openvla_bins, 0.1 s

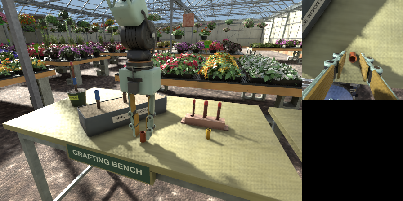R -33 117 613, 1 93 35, 92 12 -36, 40. Camera 1173, -2 -93 -36

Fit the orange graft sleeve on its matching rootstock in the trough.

128 131 129 128 128 128 58
